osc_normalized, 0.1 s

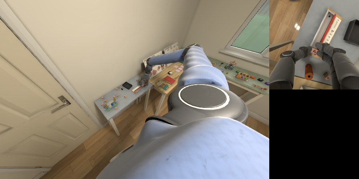R 655 -724 45, 8 23 -97, 91 39 16, 11, tips 0 -19 177, 15 11 176, -15 18 179. Base. Head -43 49. Camera 113 -65 936, 48 -45 -76, -68 -73 0

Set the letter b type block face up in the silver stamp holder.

[-0.002, -0.006, -0.002, 0.004, -0.027, 0.002, 1.00, 0.000, 0.000, 0.000, 0.000, 0.000, 0.000, 0.000, 0.000, 0.000, 0.000, 0.000, 0.000, 0.000, 0.000]
